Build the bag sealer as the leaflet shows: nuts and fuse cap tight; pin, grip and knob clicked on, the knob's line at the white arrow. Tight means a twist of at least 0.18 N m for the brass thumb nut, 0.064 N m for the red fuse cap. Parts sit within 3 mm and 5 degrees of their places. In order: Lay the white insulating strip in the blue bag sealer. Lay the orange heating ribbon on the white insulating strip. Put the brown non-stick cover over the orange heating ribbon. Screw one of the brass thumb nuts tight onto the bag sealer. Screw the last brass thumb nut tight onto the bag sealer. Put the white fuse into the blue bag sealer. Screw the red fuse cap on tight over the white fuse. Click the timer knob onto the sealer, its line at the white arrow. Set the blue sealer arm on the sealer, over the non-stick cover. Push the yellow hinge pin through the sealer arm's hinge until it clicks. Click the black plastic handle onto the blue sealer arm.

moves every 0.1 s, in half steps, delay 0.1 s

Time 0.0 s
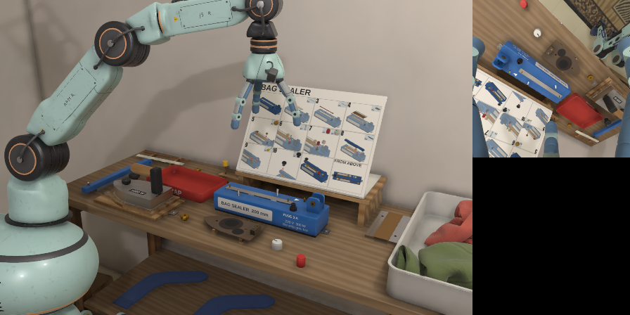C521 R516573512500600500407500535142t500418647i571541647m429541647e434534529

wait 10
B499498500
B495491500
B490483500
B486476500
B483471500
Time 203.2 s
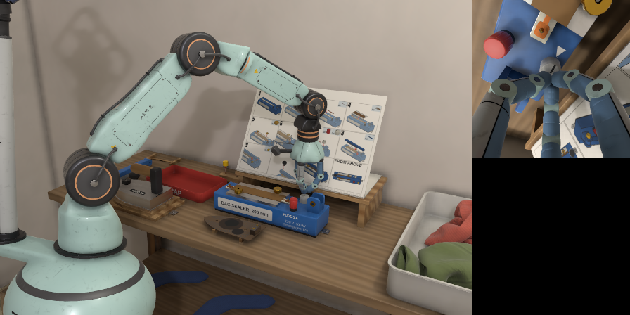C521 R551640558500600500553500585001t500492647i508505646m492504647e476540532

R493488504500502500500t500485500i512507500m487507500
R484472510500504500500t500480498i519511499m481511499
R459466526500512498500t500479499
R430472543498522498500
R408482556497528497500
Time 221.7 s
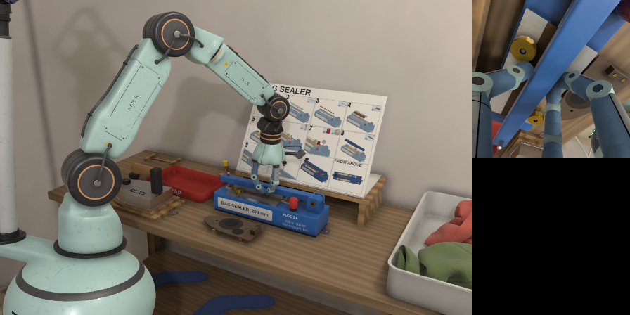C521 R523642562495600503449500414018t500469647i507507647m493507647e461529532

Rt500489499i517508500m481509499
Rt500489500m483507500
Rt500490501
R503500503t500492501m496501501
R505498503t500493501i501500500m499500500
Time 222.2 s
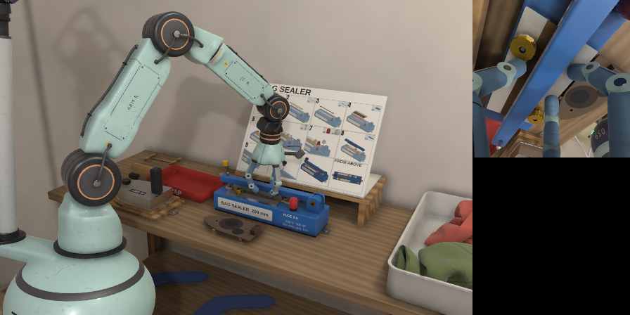C521 R522642562495600503449500414048t500461646i524515646m475515647e461529532

R503488503500500500500
R495470503500496500500t500504500
R475454506502478498500t500510500
R447448512502456498500t500513500
R430454526501438496500t500511500
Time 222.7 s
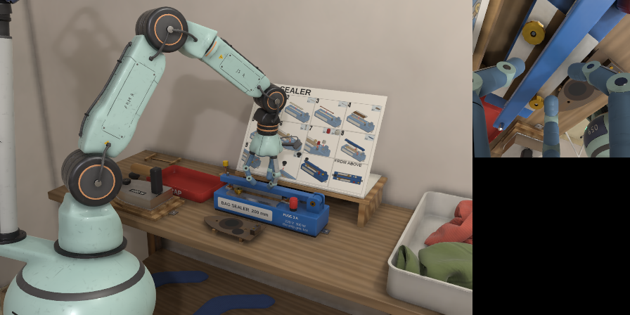C521 R519634563496600503459501409048t500462647i525515646m475515647e457526531

R424466546503426493500t500507500
R427476566503420493500
R432482581501420496500
R439486590501422496500
R442488595501420494500
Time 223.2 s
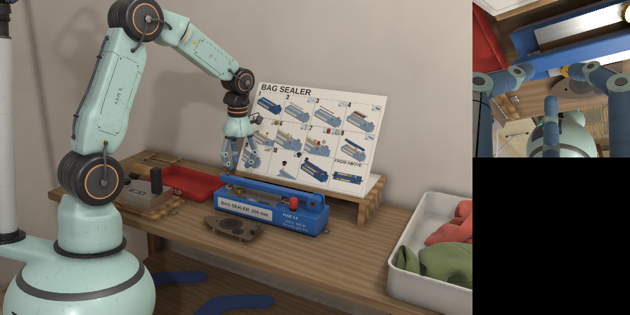C521 R498626582501600502536502407042t500471647i525515646m475515647e442520531

R445490601501420494500
R451494610499422494500
R467502614497426497500
R480508619498428498500
R495512614498436502500
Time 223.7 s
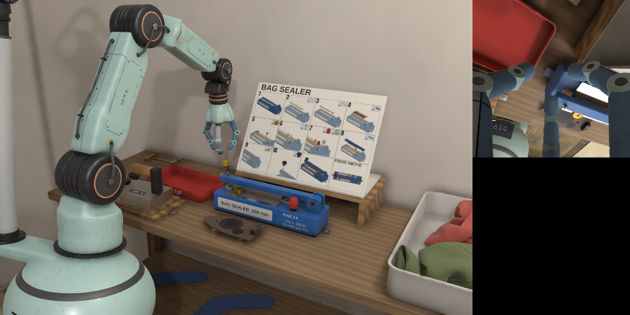C521 R488625609504600501586497449042t500471647i525515646m475515647e441525541

R505512603497446503500
R512516588498456502500
R513522575499464504500
R513526557499474504500
R509532537500484502500
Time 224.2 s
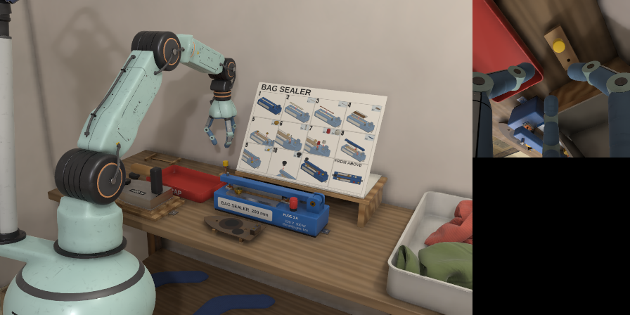C521 R490630634501600499600499492042t500471647i525515646m475515647e449542560

R504526519502490502500
hold
hold
R500500500
hold
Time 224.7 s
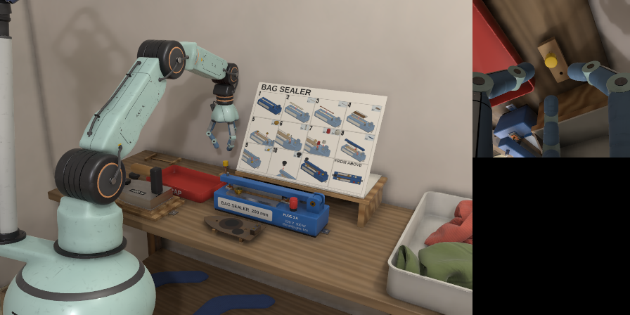C521 R491634638500600500600500498042t500471647i525515646m475515647e451548564

R500504500t500502499i498498499m503498499
R502512498t500507498i492495497m509495497
R503524495t500503499i497498499m503498499
R503534493t500507498i491495497m509495497
R503538495t500501500i499500500m501499500
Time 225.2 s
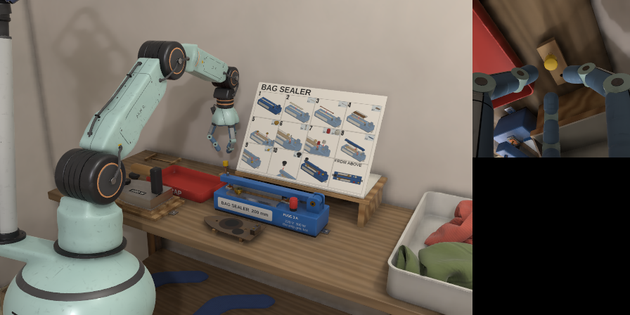C521 R491638637500600500600500498031t500475645i520512645m480511645e451549565

R502540498t500506498i493496497m508495497
R502538498t500496502i505503503m495503503
R500532498t500496502
R500522500m493504503
R500516500
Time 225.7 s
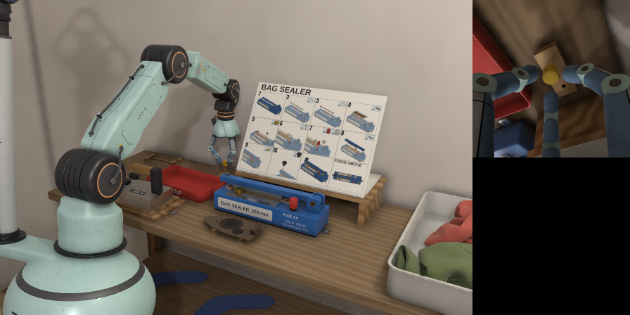C521 R492647637500600500600500498032t500475646i521512646m480512646e453552566

R500512500
hold
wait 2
Rt500505500i496497500m505497500
hold
Rt500505500i495497500
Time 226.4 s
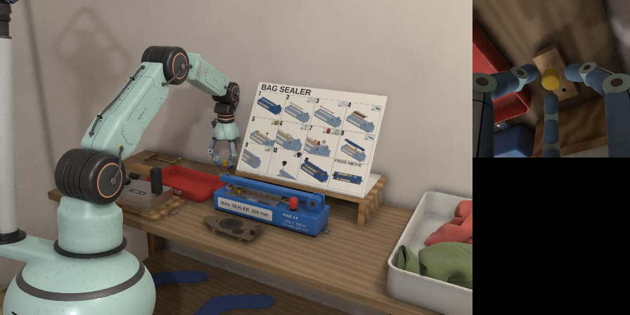C521 R492649637500600500600500498034t500475647i522513647m478512647e453553567

Rt500505500i495497500m505497500
Rt500505500i495497500m505497500
Rt500505500i495497500m505497500
Rt500505500i495497500m505497500
Rt500500499i500500499m505497500
